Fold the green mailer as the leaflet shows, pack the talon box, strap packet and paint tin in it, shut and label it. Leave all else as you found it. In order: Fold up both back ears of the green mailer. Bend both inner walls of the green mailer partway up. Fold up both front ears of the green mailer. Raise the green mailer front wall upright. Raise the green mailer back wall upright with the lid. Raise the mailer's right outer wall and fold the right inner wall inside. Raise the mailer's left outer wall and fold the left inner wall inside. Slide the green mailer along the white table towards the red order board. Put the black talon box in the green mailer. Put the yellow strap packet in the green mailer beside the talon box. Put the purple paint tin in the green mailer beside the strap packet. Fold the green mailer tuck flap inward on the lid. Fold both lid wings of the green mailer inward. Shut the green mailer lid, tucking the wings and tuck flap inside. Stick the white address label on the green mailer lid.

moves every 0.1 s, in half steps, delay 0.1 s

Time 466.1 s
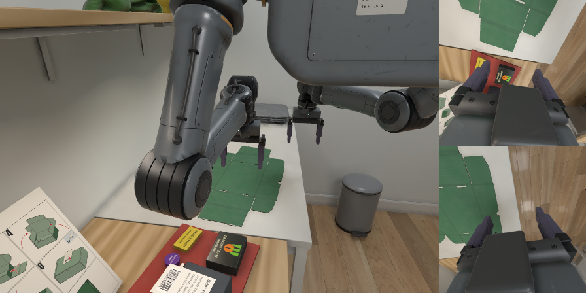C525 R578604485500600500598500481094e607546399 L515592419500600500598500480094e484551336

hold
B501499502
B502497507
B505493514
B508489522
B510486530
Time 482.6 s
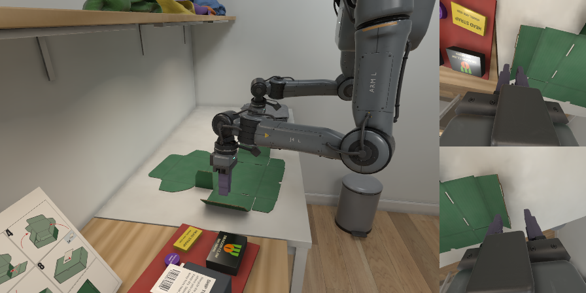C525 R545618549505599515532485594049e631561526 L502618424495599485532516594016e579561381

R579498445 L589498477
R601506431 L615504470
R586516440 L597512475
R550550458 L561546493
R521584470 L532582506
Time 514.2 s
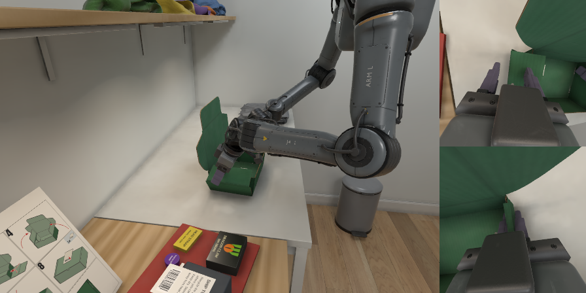C525 R514637520454587515530499595013e612554552 L498620454466589531537482591054e572557368

L527510563
L511512542497498501500
L499524525485492505500
L492532514480490506500
L493524503485494505500
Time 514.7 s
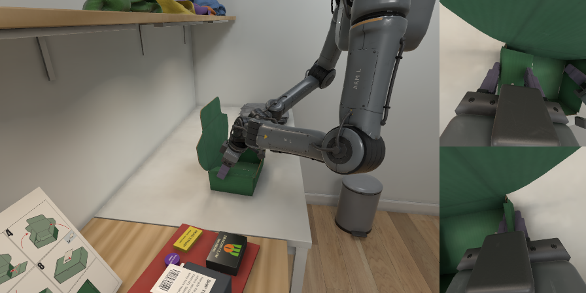C525 R514637520454587515530499595013e612554552 L501625466464590525534488593054e566559376

hold
hold
hold
L491520492497496505460
L482538487492494509460
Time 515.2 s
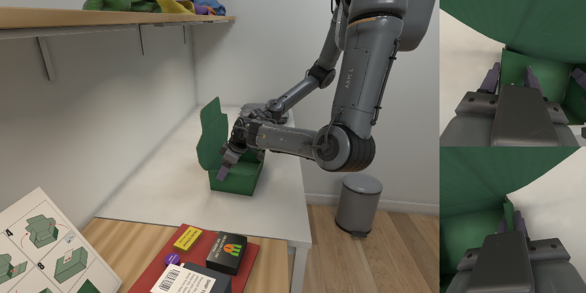C525 R514637520454587515530499595013e612554552 L500627466462590522533491594054e564559376

L480538483490494513460
L481530481492494514500
L483518485495496509500
L482510484497498505461
L486504489500498504500
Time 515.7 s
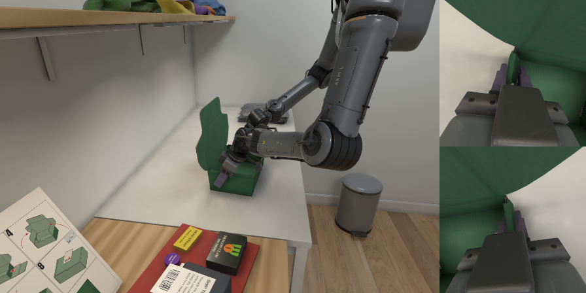C525 R514637520454588516531499595013e612554552 L495635462453587515530499595017e558557377

hold
hold
hold
hold
hold
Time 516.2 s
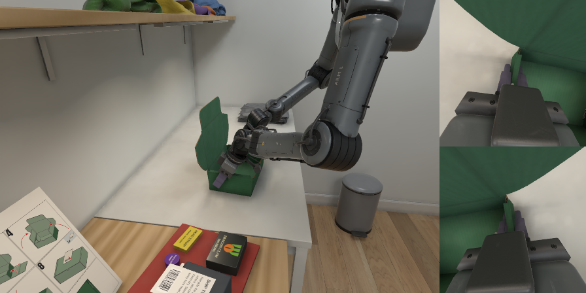C525 R514637519454588516531499595013e612554552 L495635462453587515531500595013e557557377

R504510498502496504508 L495508497496494502508
L495518497493492503500
L495528497493492503500
L495540497
R504510498502496504508 L495548497
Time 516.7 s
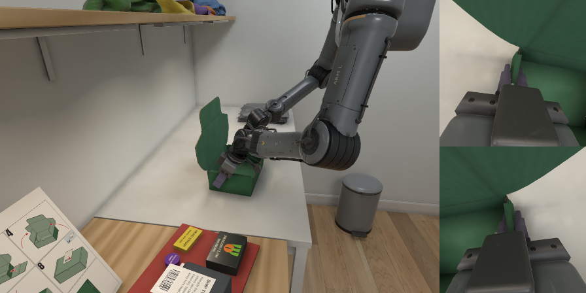C525 R514637519454587516530499595014e612554552 L495636462452587513529502596015e557557378

L499542497496494502508
L499538497
L499532497497496505508
L497524498
L497514498499496506500
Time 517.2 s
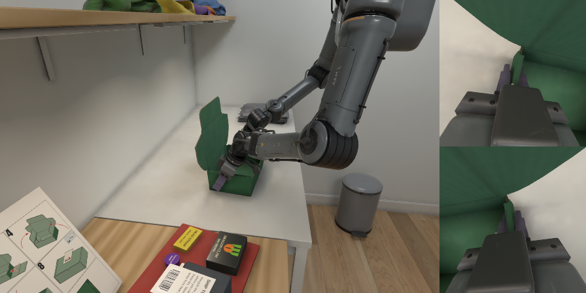C525 R513637519454587516530499595014e612554552 L495638462453588511529503596015e557558379

R503508499 L498508499
R503506499 L497502501501496506500
R503504499 L497502501
hold
hold
R502514501505500503500 L498504499500498504500
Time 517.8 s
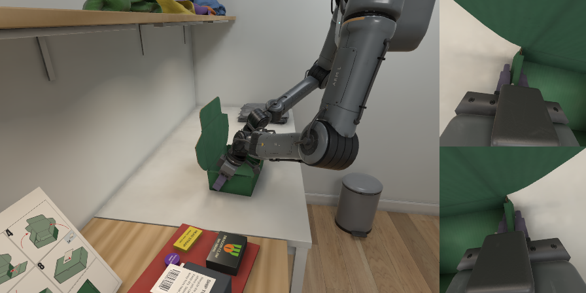C525 R514637519454587516530499595014e612554552 L495637462453587512528502596015e557558379

R500524504506502501500
R500536504506502501508
R498542503505500503508
R500542504
R500538504
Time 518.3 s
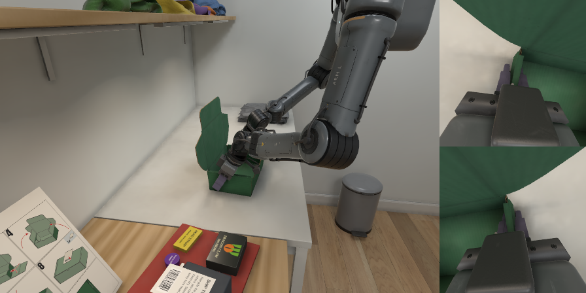C525 R514638520454587517531498595015e611555551 L495637462453587512529502596015e557557379

R500528504
R498516503
R498508503
R498502503504500505500
R496502502
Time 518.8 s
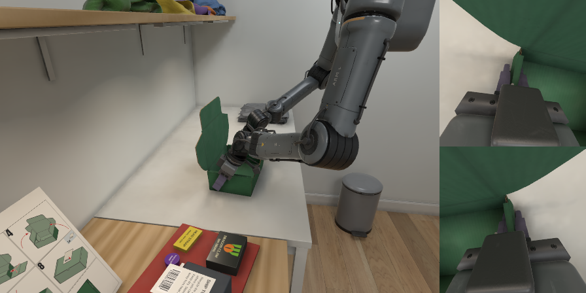C525 R514638520455588517531497595015e611555552 L495637462453587512529503596015e557558379

R498502503502500504508
hold
hold
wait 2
L498514499e488498504
L498524496500498504500
